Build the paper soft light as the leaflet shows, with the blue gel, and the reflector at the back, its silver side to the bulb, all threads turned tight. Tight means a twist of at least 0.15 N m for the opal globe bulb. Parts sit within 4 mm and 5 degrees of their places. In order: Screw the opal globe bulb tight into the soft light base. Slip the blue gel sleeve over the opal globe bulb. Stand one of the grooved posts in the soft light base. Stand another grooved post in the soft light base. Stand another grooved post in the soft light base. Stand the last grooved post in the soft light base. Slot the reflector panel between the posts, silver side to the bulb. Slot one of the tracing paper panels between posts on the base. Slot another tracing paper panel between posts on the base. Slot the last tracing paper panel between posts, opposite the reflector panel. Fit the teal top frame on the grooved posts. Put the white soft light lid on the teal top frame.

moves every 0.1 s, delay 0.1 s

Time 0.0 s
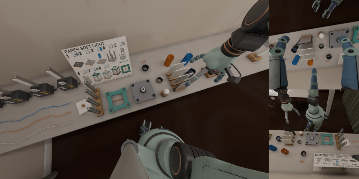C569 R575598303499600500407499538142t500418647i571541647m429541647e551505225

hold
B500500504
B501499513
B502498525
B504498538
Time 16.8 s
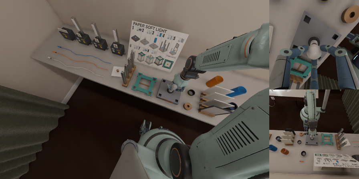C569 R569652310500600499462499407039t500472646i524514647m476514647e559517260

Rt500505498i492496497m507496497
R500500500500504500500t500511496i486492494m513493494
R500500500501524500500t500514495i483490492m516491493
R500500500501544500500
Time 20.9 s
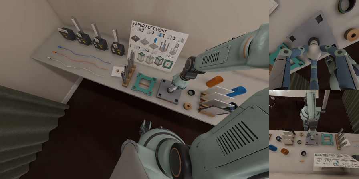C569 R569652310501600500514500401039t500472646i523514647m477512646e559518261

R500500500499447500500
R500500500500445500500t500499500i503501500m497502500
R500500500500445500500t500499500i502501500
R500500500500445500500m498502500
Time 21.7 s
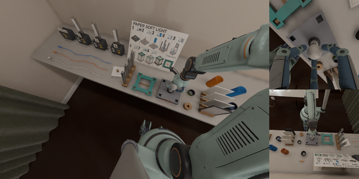C569 R569652310500600501600500509048t500468646i528516647m472516646e559517260

R500500501500445500500
R500500500500445500500
R500500500500445500500
R500500500500445500500
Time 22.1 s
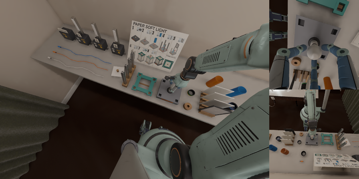C569 R569652310500600500551500586048t500468646i528516647m472516646e559517261

R500500500500445499500
R500500500500445499500
R500500500499445500500
R501500500499445500500
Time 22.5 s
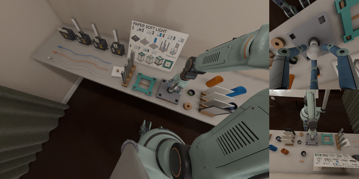C569 R569652310500600501471499596048t500468646i528516647m472516646e559517260

R500500500500445500500
R500500500500445500500
R500500500500445499500
R500500500500445499500
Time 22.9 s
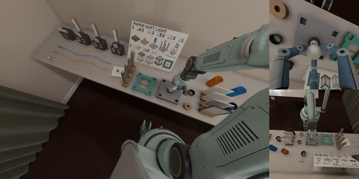C569 R569652310499600500410499543048t500468646i528516647m472516646e559518261

R500500500499445500500
R500500500499446500500
R500500500500445500500
R500500500500445500500t500504500i495498500m504498500
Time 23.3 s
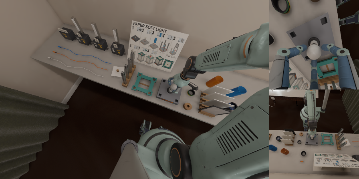C569 R569652310500600499404499472048t500468646i528516647m472516646e559518261

R500500500500445500500
R500500500500448500500t500504501i496498500
R500500500500468500500t500504501i496497500m504498501
R500500500500489500500t500504500i496497500m504498500
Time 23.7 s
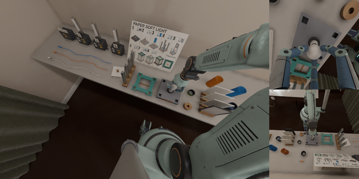C569 R569652310500600500454499411041t500472646i524514647m475514646e559518261

Rt500501500i500499500m504497500
Rt500504498i496497498m504498498
R500501500500504500500t500509497i490494496m510494496
R500501500500523500500t500511496i487492494m512493494
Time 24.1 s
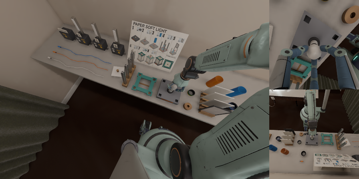C569 R569652310500600500463499407038t500473647i523514647m477513647e559518261

R500500500500544500500m511493495
R500500500500554500500t500511496i487492494m512492495
R500500500500555500500t500512495i486492493m513491494
R500500500500555500500t500513495i484491493m515490493
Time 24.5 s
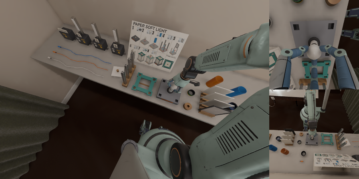C569 R569652310500600500420499440036t500474647i522513646m478513646e559518261

R500500499500556500500t500514495
R500500499500555500500
R500500500500556500500
R500500499500555500500
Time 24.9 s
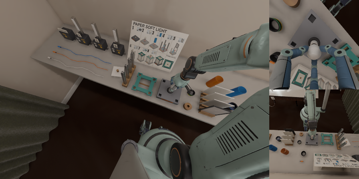C569 R569653310500600500402500519035t500474646i522513646m478513646e559518261

R500500499501555500500i484490492
R500500499501555500500
R500500500500555500500
R500500500500556501500
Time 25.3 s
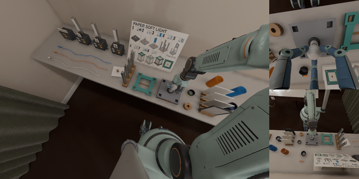C569 R569653310500600500457500590035t500475646i522514646m478514646e559518261

R500500500500556501500
R500500499500555500500
R500500499500556500500
R500500499501555500500
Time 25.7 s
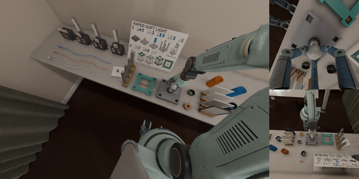C569 R569653310500600500538500592035t500475646i522513646m478514646e559518261

R500500499501556500500m515488492
R500500500500555500500
R500500500500555500500
R500500500500556500500
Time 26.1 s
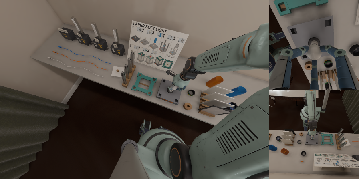C569 R569653310500600500594500533035t500475646i522513646m478514646e559518261

R500500499501556500500
R500500499501555500500
R500500500500555500500
R500500500500555500500
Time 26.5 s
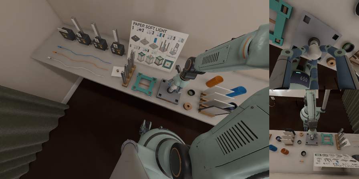C569 R569653310500600500588500452035t500475647i522513646m478513646e559518261

R500500500500555500500
R500500500500556500500
R500500500500552500500
R500500500500534500500
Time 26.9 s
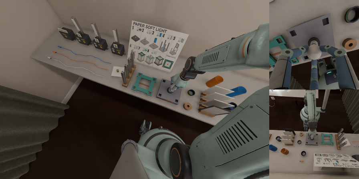C569 R569653310500600500525500403035t500475647i522513646m478513646e559518261

R500500500500515500500
Rt500511496i486492494m512490494
Rt500509496i488493495m510492495
R500500499500500500500
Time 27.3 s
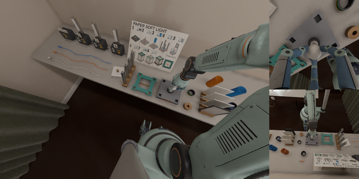C569 R569653310500600500502500400035t500475647i522513646m478513646e559518261

hold
R500500500t500507498i491495497m508494497
R500500500500497500500t500503499i497499499m503498499
R500500500500492500500t500499500i501501500m499501500
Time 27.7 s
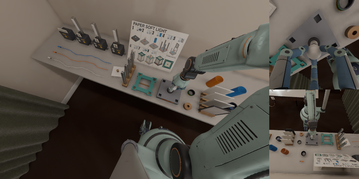C569 R569653310500600500503500400036t500474647i522513646m478513646e559518261

R500500500500475500500t500497500i503502500m497502500
R499500500500458499500t500495500i505502500m496503500
R499500500500450499500t500495500i505502500m495503500
R500500501499449500500m497502500
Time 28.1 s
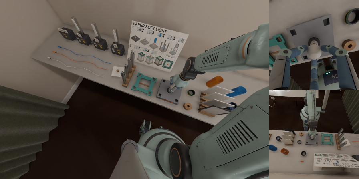C569 R568653310501600500547500411044t500470647i526515647m474515646e559518261

R501500501499449500500t500499500
R500500500500449500500
R500500499500449500500
R500500500500449500500
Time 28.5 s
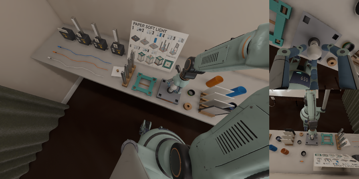C569 R569653310501600500595500469049t500467647i528516647m472516647e559518261

R500500500500450500500
R500500500500449500500
R500500500499449500500
R500500500499450500500
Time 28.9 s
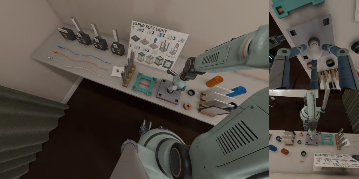C569 R569653310500600501593500536049t500467647i528516647m472516647e559518261

R500500501500448500500
R500500500500448500500
R500500500500449500500
R500500500500449500500t500505500i496497500m504497500
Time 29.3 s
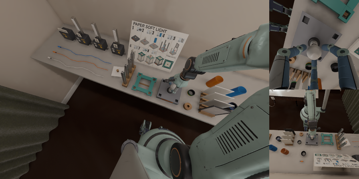C569 R569653310500600500533500594049t500467647i528516647m472516647e559518261

R500500500500449500500
R500500500499452499500t500505500i496497500
R500500500499470499500t500505500i495498500m504498500
R500501500500490500500t500505500i495498500m504498500
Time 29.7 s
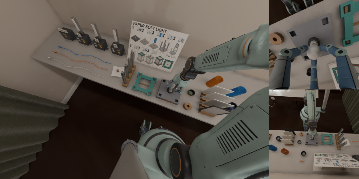C569 R569653310500600500463500593040t500472647i524514647m475514647e559518261

Rt500500499i495498500m501500500
Rt500504498i496497498m505498498
R500500500500504500500t500509496i490493495m511494495
R500500500500523500500t500513495i486491493m515491493
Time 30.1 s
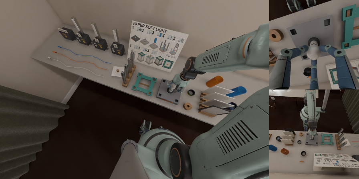C569 R569653310500600500460500592038t500473647i522513647m476514647e559518261

R500500500500544500500t500510497i489494495m512493495
R499500501500554500500
R499500501500555500500t500511496i487493494m512491494
R499500501501555500500t500512495i486492493m514490493
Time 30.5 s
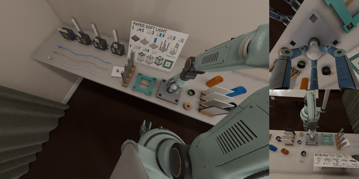C569 R568653310500600500524500597036t500474646i522512646m477513646e559518261

R499500501501553500500t500514495i484491493m516490493
R499499500501544500500
R499499501500533500500t500513495i485491493
R500500501500528500500m516489492
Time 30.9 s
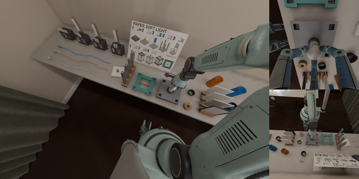C569 R568653310500600500582500558035t500475646i521513646m477514646e559518261

R500500501501526500500
R499500501501526500500
R499499501500527500500
R500499501500527500500
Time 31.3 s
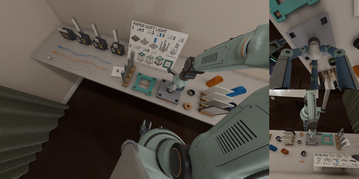C569 R568653310501600500598499522035t500475646i522512646m478515646e559518262

R500500501501525500500i483492492m514486492
R500500501501519500500i482495492m513483492
R500499501500513500500i481497492
R500499501500510500500i481498492m512481492
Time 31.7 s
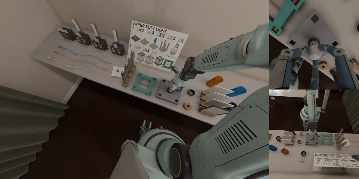C569 R568653311500600500600500492035t500476646i523509646m479517646e559518262

R500500500500499500500
Ri481499493m511480492
hold
hold
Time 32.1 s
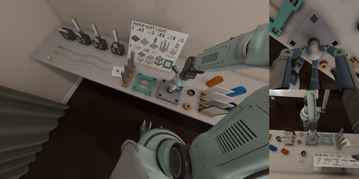C569 R569653311500600500599500489034t500476646i521510646m478516646e559518262

Ri482499493m512481492
Rt500510497i487497495m512486494
Rt500504499i494500498m504494498
Rt500499500i501500500m499501500
Rt500497500i502502500m497501500
R500500500t500495500i504502500m496502500
Rt500490500i509507500m491503500
Rm494502500
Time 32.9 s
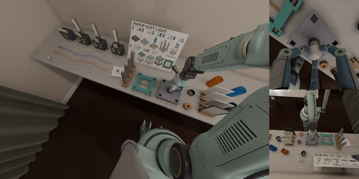C569 R569653311500600500599500489041t500472646i524511646m475517647e559518262

Ri505505500m496500500
R500497500t500494500i505504500m495501500
R500489500t500489500i509506500m490505500
R501482499m491505500
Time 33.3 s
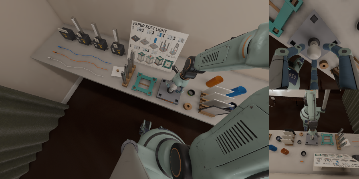C569 R569653311500600500599500489057t500463646i532518646m469519647e559518261

R504479499500499500500
R511479500500497500500
R528483500500496500500
R544487498500495500500
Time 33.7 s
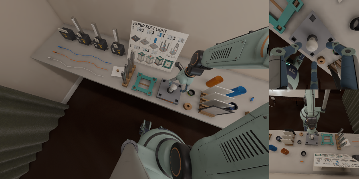C569 R571644310500600500600500491076t500454646i540523646m460523647e558514255

R552490498500493500500
R553491498499492499500
R553492498499491499500
R554493499500490500500
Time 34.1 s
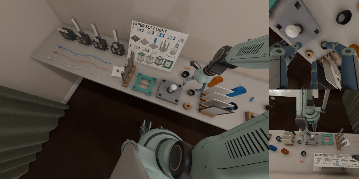C569 R595639309500600500600500503077t500454646i540523646m460523647e564515253

R554493499500489500500
R554493498500489499500
R554494498500490499500
R553495499499491499500
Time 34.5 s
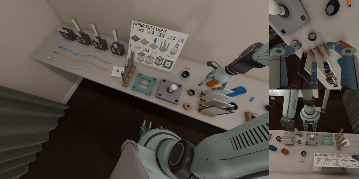C569 R619636309499600500598501519077t500454646i540523646m460523647e573518255

R554496499499492499500
R554497499500494499500
R554498499500495499500
R554500499500496499500
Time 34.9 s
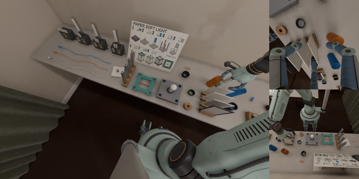C569 R642634308499600500596501529077t500454646i540523646m460523647e585524258

R554503498
R555505497
R553508497
R552510497
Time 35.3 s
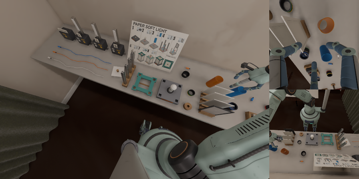C569 R666635307499600500595500532077t500454646i540523646m460523647e599535260

R552512497
R548514497
R537516497
R524516498
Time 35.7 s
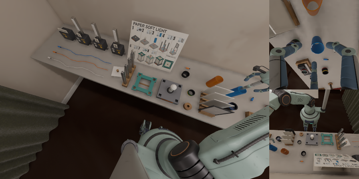C569 R687641305499600500595501532077t500454646i540523646m460523647e614553262

R511514500
R503512500
R500507500
R500504500
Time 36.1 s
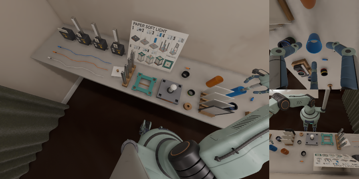C569 R692647305500600500595500532077t500454646i540523646m460523647e619561262

hold
hold
R500501500t500501500i499500500m501499500
R500507500t500502500i498499500m502498500
R500515499500500501500t500505499i494497499m506496499
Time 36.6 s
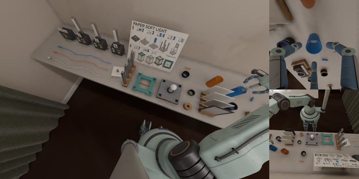C569 R692648305500600500595500532077t500454646i540523646m460523647e619561262

R500520499t500501500i498499500m502499500
R501521500t500504500i495497500m505497499
R500517501t500504501i497498501m504498501
R500512500m504498500
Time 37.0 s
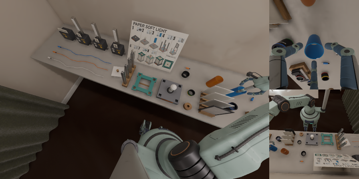C569 R692654305499600500595500532069t500456646i537521646m463521646e620565263

R500505500t500505500i496498500m504498500
R500502500t500505500i496498500m504498500
Rt500505500i496498500m504498500
Rt500505500i496498500m504498500
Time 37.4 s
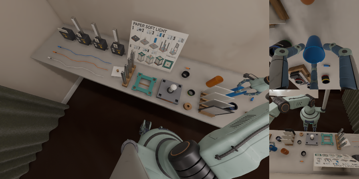C569 R692659305499600500595500532058t500463647i532518646m469518646e621567263

Rt500500499i501500500m501499500
Rt500503499i496497499m504497499
Rt500505498i494496498m506496498
Rt500505499m505497498
R500498500
R500490500
R498480500
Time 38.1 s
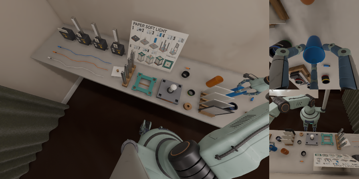C569 R692659305499600500595500532053t500465646i530517646m471517646e621567263

R488470500i495497499
R475465501
R464465504
R457468506
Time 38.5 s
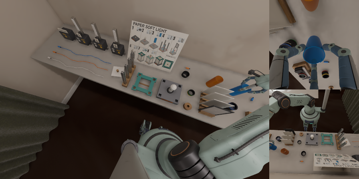C569 R687647305500600501595500532053t500465646i530517646m471517646e615556262

R454472508
R452474511
R452477515
R452480517
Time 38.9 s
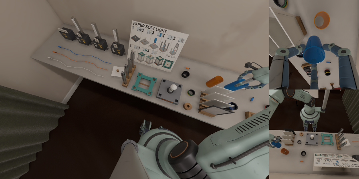C569 R667634309500600501595500532053t500465646i530517646m471517646e601537261

R450483517499499501500
R449486516500497501500
R449489513500496500500
R447491510500495500500
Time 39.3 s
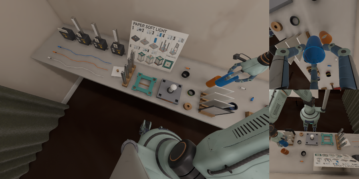C569 R645626316500600500594500534053t500465646i530517646m471517646e588527261

R446493506500493501500
R446494502500492501500
R446495497500490501500
R445495494500489501500
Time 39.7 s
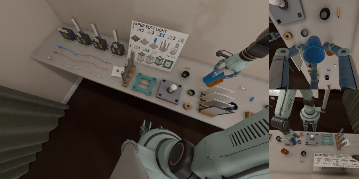C569 R622623319501600500590499543053t500465646i530517646m471517646e575519257

R446496491500489500500
R446496489499490500500
R447495489499491501500
R447495489500491501500
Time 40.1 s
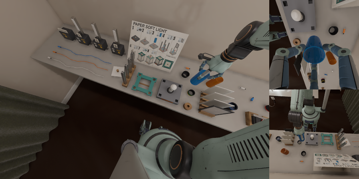C569 R598621316501600500582499557053t500465646i530517646m471517646e563512249

R448497490500493501500
R451498491500494501500
R464502494500495501500
R477505497500496501500
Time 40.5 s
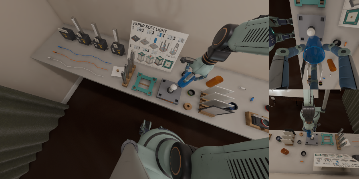C569 R575620311501600500575499566053t500465646i530517646m471517646e555509240

R489508499
R497508500
R500507500
R500505500
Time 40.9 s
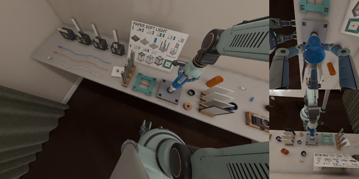C569 R568622310501600500573499569053t500465646i530517646m471517646e554508240

R500503501
R500502501
hold
hold
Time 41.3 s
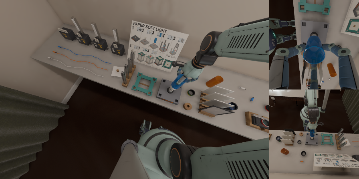C569 R568624310500600500573500569053t500465646i530517646m471517646e555509241

hold
R501509500
R501519500500500501500
R500530500
